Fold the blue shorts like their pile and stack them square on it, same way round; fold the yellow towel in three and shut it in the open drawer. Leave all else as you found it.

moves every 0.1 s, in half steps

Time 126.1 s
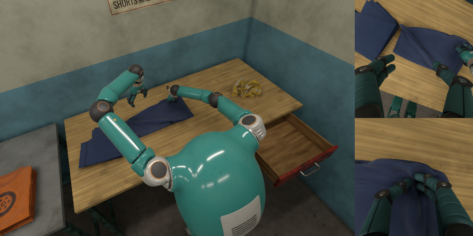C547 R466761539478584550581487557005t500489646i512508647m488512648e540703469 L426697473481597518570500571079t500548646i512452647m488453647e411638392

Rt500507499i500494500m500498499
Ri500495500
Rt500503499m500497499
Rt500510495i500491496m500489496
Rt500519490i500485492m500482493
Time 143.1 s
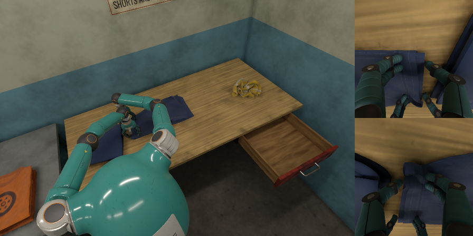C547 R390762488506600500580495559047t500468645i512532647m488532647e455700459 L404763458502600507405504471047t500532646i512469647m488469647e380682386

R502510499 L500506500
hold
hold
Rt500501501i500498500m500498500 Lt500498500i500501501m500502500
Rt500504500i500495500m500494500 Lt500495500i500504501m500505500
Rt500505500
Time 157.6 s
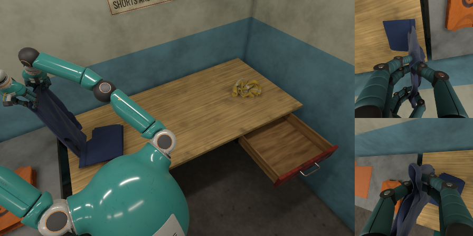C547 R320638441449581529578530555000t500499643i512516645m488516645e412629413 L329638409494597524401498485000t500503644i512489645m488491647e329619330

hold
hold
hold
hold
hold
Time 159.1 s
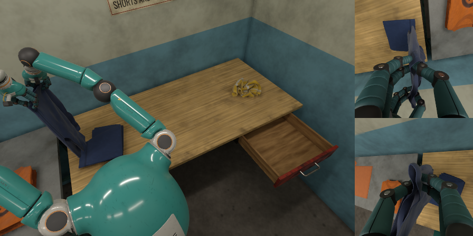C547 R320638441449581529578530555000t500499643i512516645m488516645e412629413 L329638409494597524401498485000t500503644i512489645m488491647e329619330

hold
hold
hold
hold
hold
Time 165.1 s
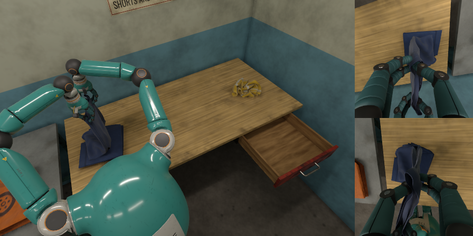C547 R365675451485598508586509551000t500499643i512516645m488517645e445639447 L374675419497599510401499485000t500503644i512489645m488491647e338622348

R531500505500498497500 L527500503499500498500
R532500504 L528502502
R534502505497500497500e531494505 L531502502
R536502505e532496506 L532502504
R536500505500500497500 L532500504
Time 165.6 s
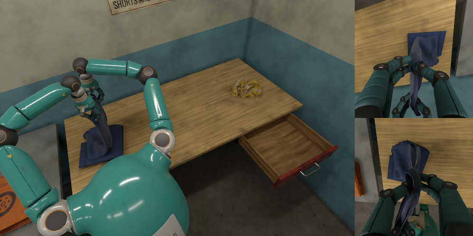C547 R374675452486599508586508551000t500499643i512516645m488517645e452639449 L382675420498600510401499485000t500503644i512489645m488491647e342622351

R534500505 L530500503
R531502505497500497500 L527502503
R528500505 L524502503
R524500503 L520500501
R514500501 L513500499
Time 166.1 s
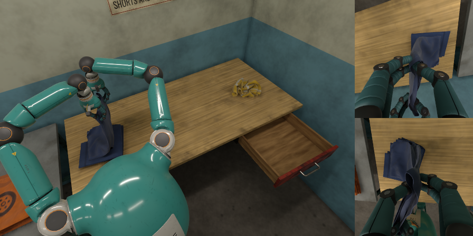C547 R381676453487599507586507551000t500499643i512516645m488517645e459640451 L388676420498600510401499485000t500503644i512489645m488491647e346621353

R506500500
hold
hold
hold
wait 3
R501510502500498497500 L503510500
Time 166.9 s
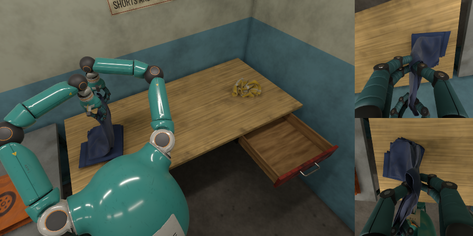C547 R381676453488599507586507551000t500499643i512516645m488517645e459640451 L388676420498600510401499485000t500503644i512489645m488491647e346621353

R503522500502496496500 L504522502
R504530502502496496500 L504530502
R504530502500496497500 L506530500
R504532502499496496500 L506532500
R504532502499496496500 L504534502
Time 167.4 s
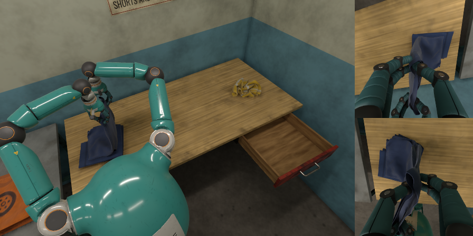C547 R382683453491599507584504554000t500499643i512516645m488517645e459643453 L389683421498600510401499485000t500503644i512489645m488491647e345623355

R501534502500496497500 L504536502503500500500e500504503
R501538502499498496500e497512505 L503536500
R500540500e497506503 L502538499500500500500
R494536500497500497500e493508504 L496538498
R483534496 L486534496
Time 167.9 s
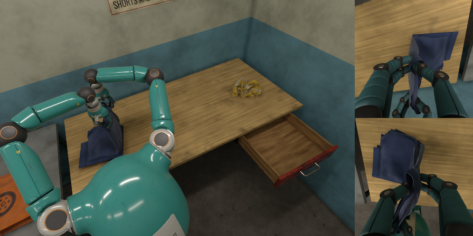C547 R382693453494600505583502555000t500499643i512516645m488517645e459646454 L389693421498599510401499485000t500503644i512489645m488491647e345625357

R471526494 L473524494
R462518490 L464520489
R458516489 L458518489
R457518490 L457518490
R455518491501500502500 L455518488
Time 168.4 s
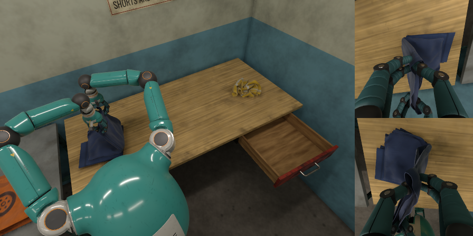C547 R373699451495600505583502555000t500499643i512516645m488517645e449648453 L381699419498599510401499485000t500503644i512489645m488491647e337628353

R454518490 L455518488
R455518488 L457520487
R457522490503500503500 L458522489
R460526490 L458526489
R460530490503498503500 L458530489
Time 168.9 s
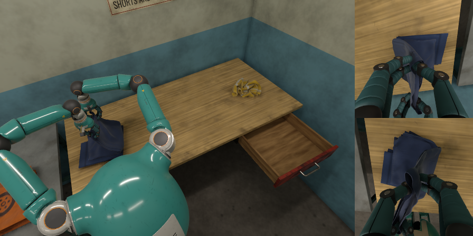C547 R360705448493600506583502555000t500499643i512516645m488517645e438652451 L368705416498599511401500485000t500503644i512489645m488491647e329631348

R457530490504498505500 L460530490
R457528490504500505500e467508486 L460530490
R460528490 L460530490
R462530490503500503500 L461532489
R464534492504500505500 L462534490
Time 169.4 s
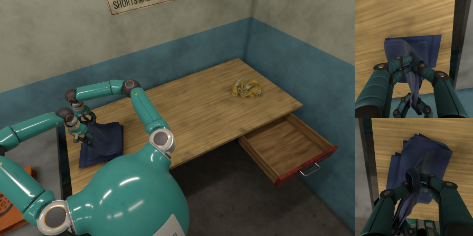C547 R350713446491599508583503555000t500499643i512516645m488517645e428656447 L358713414498599510401500485000t500503644i512489645m488491647e322636345

R465536493504500505500 L465538491
R467538492503500503500 L468538491
R468536494503500503500 L469536492
R469536492503500503500 L468536491
R469536492503498503500 L469536492
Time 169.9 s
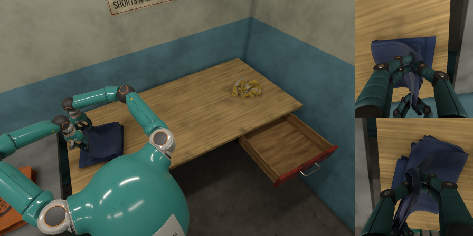C547 R340722443488599511583504555000t500499643i512516645m488517645e421662444 L349723411498599511401500486000t500503644i512489645m488491647e317641342

R471534494504498505500 L472536492
R476536494 L476538494
R480540496503500503500 L482540494e494514502
R483540496 L483540496
R485536498503500503500e486514491 L485538495
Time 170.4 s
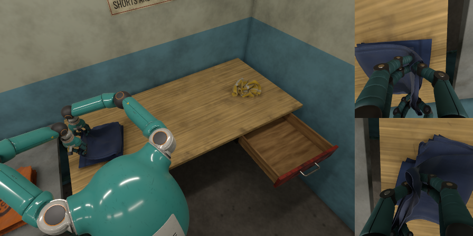C547 R333734442485598513583505556000t500499643i512516645m488517645e415668441 L342734410498599511401500485000t500503644i512489645m488491647e314646341

R486536496 L485536495
R485534498 L485534495
R486536496501500502500 L486534496
R487532498503500503500 L487532498
R490532498 L489532496
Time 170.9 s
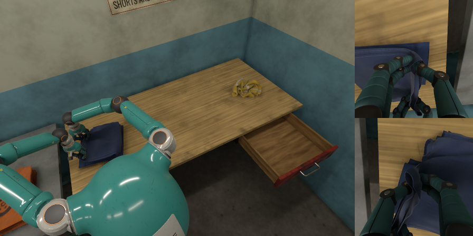C547 R329743441483597515583506556000t500499643i512516645m488517645e412673439 L338744409498599511401500485000t500503644i512489645m488491647e312651342

R490530498501500502500 L492530497
R492528499501500502500 L492528497
R494524500501500502500 L493524498
R497514500 L496514498
R498504501
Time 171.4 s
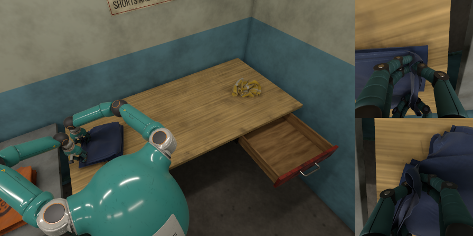C547 R327750440482597516583506556000t500499643i512516645m488517645e410678437 L336750408498599511401500485000t500503644i512489645m488491647e311655343

L502500499
hold
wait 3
R498502501 L499502498
R496506501 L496506498
R494508500 L496508498
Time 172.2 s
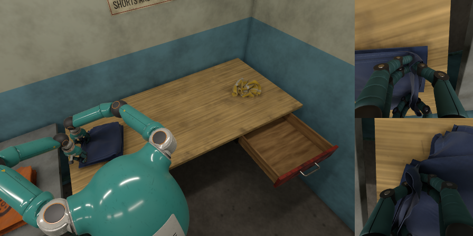C547 R326751440482597516583506556000t500499643i512516645m488517645e409678436 L335751408498599511401500485000t500503644i512489645m488491647e311655343

R496508498 L496508498
hold
hold
hold
R500502503 Lt500480488i500513494m500519491
Rt500510493i500490496m500490496 Lt500488492i500507496m500512494
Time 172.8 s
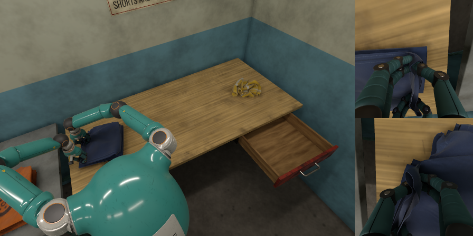C547 R326752440482597516583506556000t500499643i512516645m488516645e409679436 L335752408498599511401500485000t500503644i512489645m488491647e310656343

Rt500489500i500503500m500503500 Lt500509499i500493500m500494498
Rt500476502i500515501m500514501 Lt500524501i500481501m500481500
R500500500t500471502i500518501m500518501 Lt500530502i500478502m500476501
Rt500471501i500515501m500516501 Lt500527501m500479501
Rt500485500 Lt500513500m500489500
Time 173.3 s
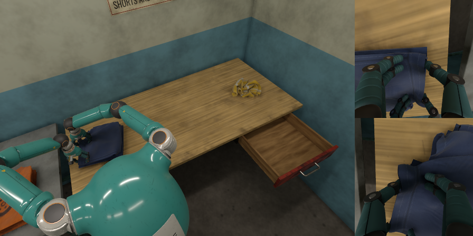C547 R326752440482597516583506556047t500468645i512532646m488531646e409679436 L335752408498599510401500485047t500533645i512469646m488469647e310656343

Rt500494500i500503500m500505501 Lt500504500i500497500m500496500
hold
Rt500501500
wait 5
Rm500500501 L500498500
Rm500500501
Rm500499500
Rm500500499
hold
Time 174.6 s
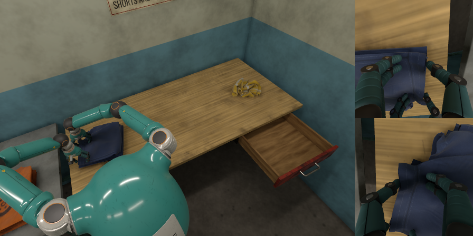C547 R326752440482597516583506556051t500465645i512533646m488533647e409679436 L335752408498599511401500485051t500534645i512467646m488466647e311655342

R493490498 L494492500
R485476495 L486484499
R485462495 L485472498
R493456498e500474497 L490466498
R500450500e504466502 L496458498
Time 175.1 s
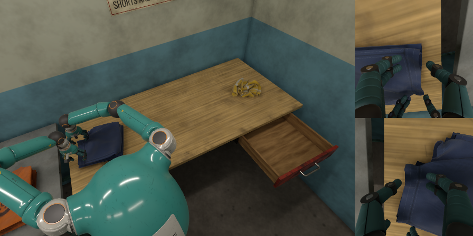C547 R323745439482597516583506556051t500465645i512534646m488533646e407676434 L332746408498599511401500485051t500534645i512467646m488466647e310653339

R501448502e507468502 L499456498
R508448503e515468508 L496452498
R519454507501498502500e526468520 L497452500
R533460511501496502500e535468531 L505454503496508501500
R547464515503494500500e546468537 L515458508491518502500
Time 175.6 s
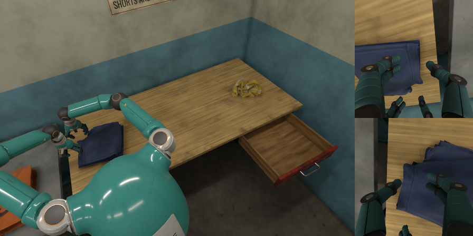C547 R329731441481597517582506558051t500465645i512534646m488534646e412667438 L333733408498600509401499490051t500534645i512467646m488466647e311647336

R554466517503494500500e551468538 L522458513491524502500
R555464518503494500500 L523458514491524502500
R555464518502494499500 L523460512491524502500
R557466517502494499500 L523458512490526504500
R554464517503494500500 L522456513489526502500
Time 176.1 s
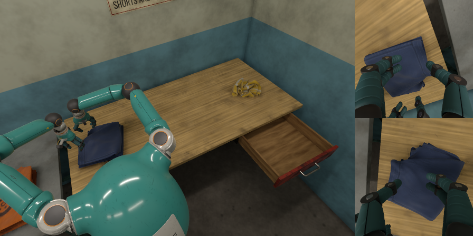C547 R344721446480596518578505562051t500465645i512534646m488534646e428659448 L339721411497600501401497514051t500534645i512467646m488466647e315643342

R555464518503494500500 L525458513490524501500
R555466518503494497500 L523460512491524502500
R554466517503494497500e556474515 L522460510491524502500
R551466516503494500500e553474512 L520462511491524502500e525484523
R550468515503494500500 L520462511491522502500
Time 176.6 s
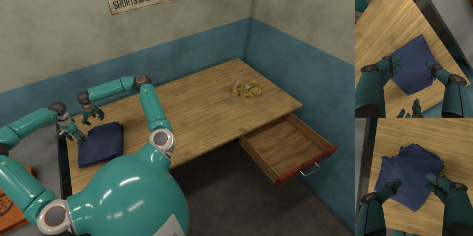C547 R359712451479596520574502567051t500465645i512534646m488534646e443652453 L345710414494600493407497536051t500534645i512467646m488466647e322640348

R547468515502494499500 L519464510491520502500
R544472514502494499500 L518466508491520502500
R542474514 L516468510493520501500
R540476513503496500500 L518470508493518501500
R536478511 L514474507494516502500
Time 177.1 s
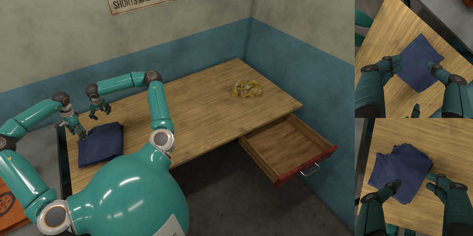C547 R371705454477595521571501570051t500465645i512534646m488534646e456649455 L350701416491599487415499552051t500534645i512467646m488466647e328637353

R532480509502496499500 L514476507496514501500
R521488506 L510486505497508500500
hold
hold
L497500500
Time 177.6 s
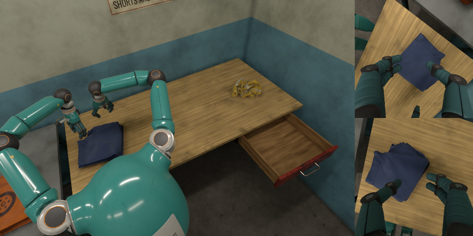C547 R374702455478595521570500571051t500465645i512534646m488534646e461648455 L351699417490598486418500557051t500534645i512467646m488466647e330636355

hold
R500498500 B500499500
B499496499
B499493498
B498491497
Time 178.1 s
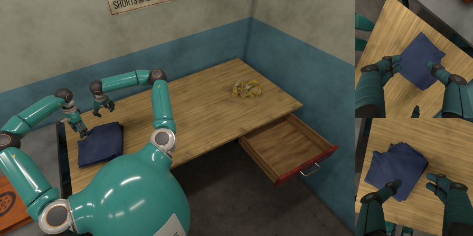C547 R376702456478595521570500571051t500465645i512534646m488534646e462648456 L353699418490599486418500557051t500534645i512467646m488466647e331636356

B498488496
B497485495
B496483495
L503500500 B496480494
B496477493
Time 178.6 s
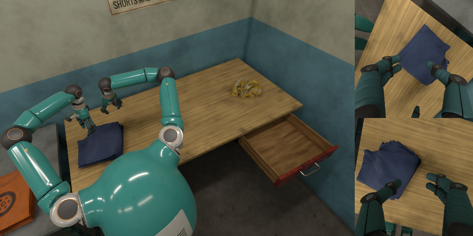C547 R387702462478595522572500570051t500465645i512534646m488534646e472648460 L363699424490599486419500558051t500534645i512467646m488466647e340636362

B495475493
B494473492
B494471491
B494469490
B494468490
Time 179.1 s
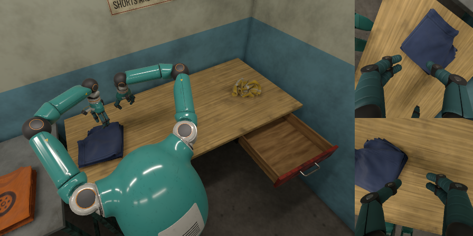C547 R406702471479595523574500567051t500465645i512534646m488534646e490648465 L380699434489599487421500561051t500534645i512467646m488466647e354636372

B493466490
B493465489
B492463489
B492462489
B492462488
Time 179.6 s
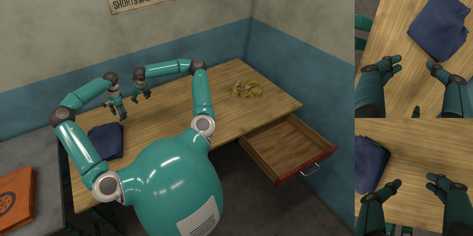C547 R430702481480595523577500564051t500465645i512534646m488534646e513648472 L403699445489598487423500564051t500534645i512467646m488466647e374636385

B492461488
B492460488
B492460488
B492461488
B492461488
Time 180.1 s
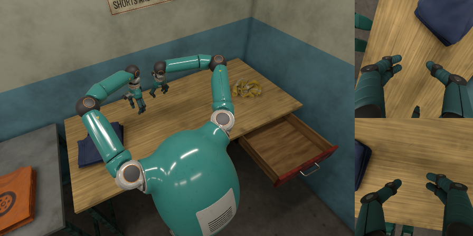C547 R456702492481595524580500561051t500465645i512534646m488534646e539648479 L427699457488598487426500568051t500534645i512467646m488466647e396636398

B492461488
B492462488
B493463489
B493464489
B493465489
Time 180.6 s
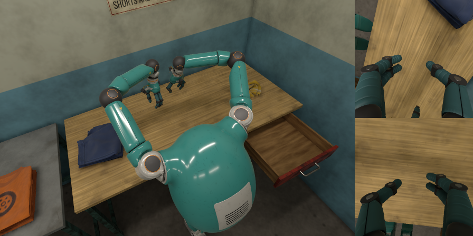C547 R481702501482595525582500557051t500465645i512534646m488534646e564648484 L451699467488598488429500571051t500534645i512467646m488466647e417636409

B493466490
B494468491
B494470491
B494472491
B495474492
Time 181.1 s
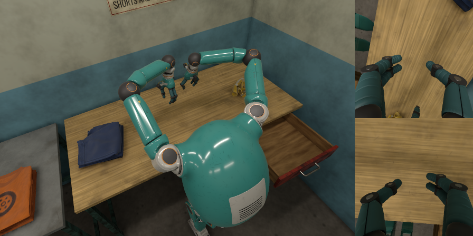C547 R502702507483595526584500554051t500465645i512534646m488534646e585648487 L471699474487598488432500573051t500534645i512467646m488466647e435636418

B495477493
B496479493
B496481494
B497483495
B497486496
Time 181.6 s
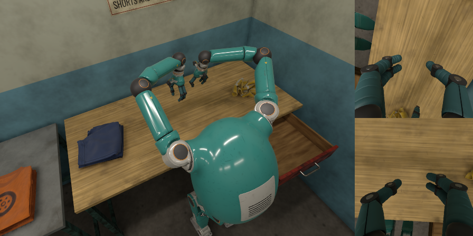C547 R515702510483595526585500552051t500465645i512534646m488534646e599648489 L483699478487598489434500575051t500534645i512467646m488466647e448636423

B498489497
B499492498
B499495498
hold
hold
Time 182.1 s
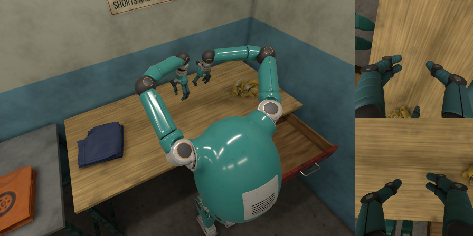C547 R520702511484595526586500552051t500465645i512534646m488534646e604648490 L488699480487598489434500575051t500534645i512467646m488466647e452636425

hold
hold
hold
hold
hold
hold
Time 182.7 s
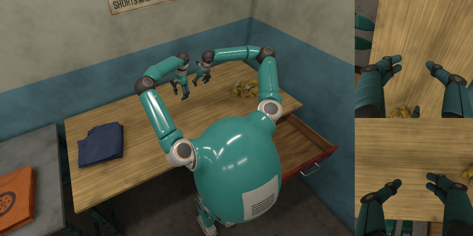C547 R520702511484595526586500552051t500465645i512534646m488534646e603648490 L487699480487599489434500575051t500534645i512467646m488466647e452636425

R520506511500492497500t500493500i500507500m500507500
R541510523500484494500t500484500i500515500m500515500
R555514529499478493500t500480500i500520500m500520500
R559516531498476491500
R564516534498474491500
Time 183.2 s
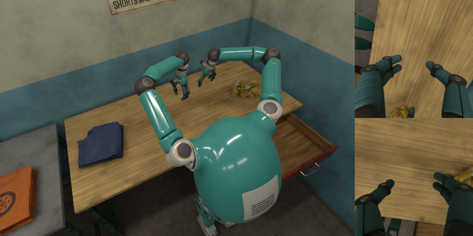C547 R530705517485596524577497564087t500447645i512551647m488551647e612651489 L487699480487599489434500575051t500534645i512467646m488466647e452636425

R568518536498472491500
R573520538499470490500
R576520542498468489500e543508486
R579520542498468489500
R581520544498466489500
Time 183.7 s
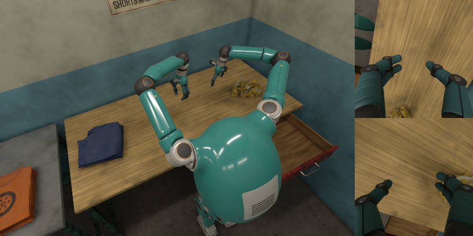C547 R550710528487598518555492583092t500445645i512554646m488554646e625655485 L487698480487599489434500575051t500534645i512467646m488466647e452636425

R583524544499466487500
R585522546499466487500
R583522544499466487500
R582522543498466489500
R581520541498466489500
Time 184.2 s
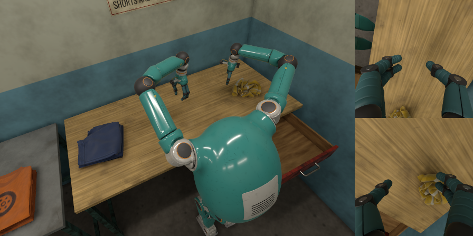C547 R573716540492599513525489596092t500445645i512554646m488554646e633659482 L487699480487599489434500575051t500534645i512467646m488466647e452636425

R578520541498466489500e512504495
R573520538498468489500
R568518536499470490500
R564516534499474490500
R560514533499476490500
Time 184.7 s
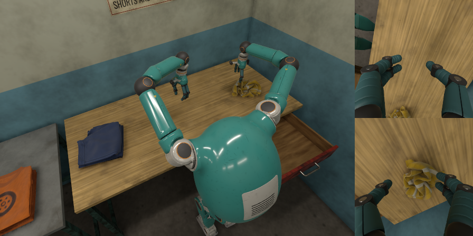C547 R592721550498599511496489599092t500445645i512554646m488554646e635661482 L487699480487599489434500575051t500534645i512467646m488466647e452636425

R553514528499478493500
R545512524499480493500
R526506515
R508502503502496499500
R500500500
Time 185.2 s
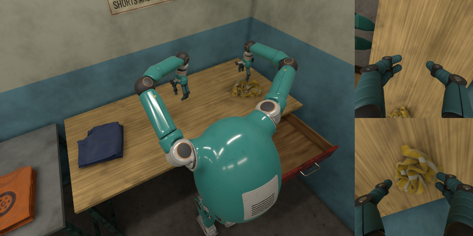C547 R602724555501599510482490598092t500445645i512554646m488554646e635663483 L487699480487599489434500575051t500534645i512467646m488466647e452636425

hold
hold
hold
R492510497499490498500t500511500i500491500m500491500
R484520490496482498500t500515500i500487500m500487500
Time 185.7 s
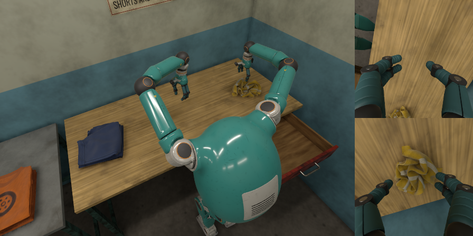C547 R601725555501600510477491597084t500450645i512550646m488550646e635664483 L487699480487599489434500575051t500534645i512467646m488466647e452636425

R478526487496476498500t500513500i500487500m500487500
R478528487497472500500t500506500i500488500m500488500
R477530486496468498500i500488500m500488500
R474532483494466500500t500502500i500495500m500495500e492504507
R471534482494466500500t500504500i500495500m500495500
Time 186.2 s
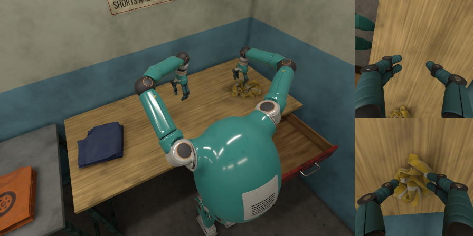C547 R594733550500600506451495587058t500459645i512535646m488535646e633666484 L487699480487598489434500575051t500534645i512467646m488466647e452636425

R471536482496466498500t500505500i500497500m500497500
R470534484496464498500t500505500
R473534484494466500500t500505500
R476532484493468498500t500502500i500498500m500498500
R477530486496470498500t500508499i500493499m500493499
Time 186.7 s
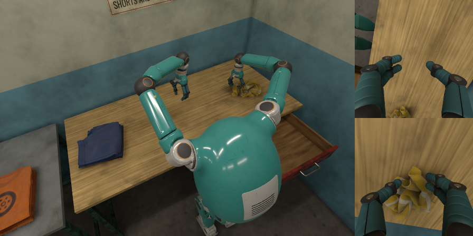C547 R586742546500600501426499567049t500465645i512532647m488532646e631669486 L487699480487599489434500575051t500534645i512467646m488466647e452636425

R478526487497474500500t500503500i500498500m500498500
R482522489497478500500t500501500i500501500m500501500
R489512494499488498500
hold
R500500500500500500500
hold
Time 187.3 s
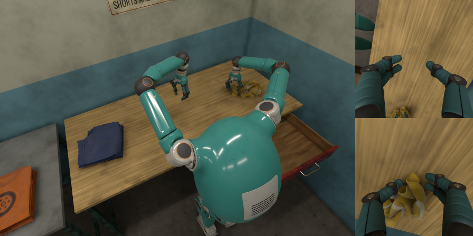C547 R584746544500600500418500557046t500468645i512531646m488531646e629671487 L487699480487599489434500575051t500534645i512467646m488466647e452636425

R501502502
R505510506
R506518510
R509526513
R512530516
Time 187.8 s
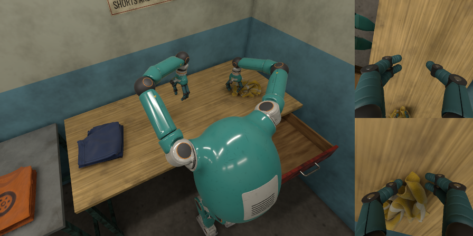C547 R585751546500600500418500557047t500468645i512531646m488531646e628673488 L487699480487599489434500575051t500534645i512467646m488466647e452636425

R510534515
R509536511498500501500
R505536506e490510504
R503536503
R501530502
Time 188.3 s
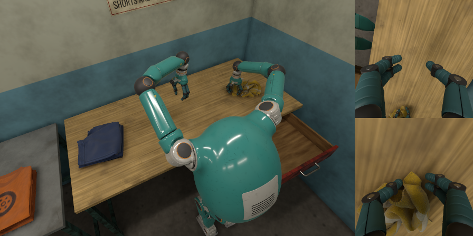C547 R587760549500600499418500557047t500468645i512531646m488531646e625677490 L487698480487599489434500575051t500534645i512467646m488466647e452636425

R500530497
R500516500
hold
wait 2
Rt500505500i500496500m500496500
hold
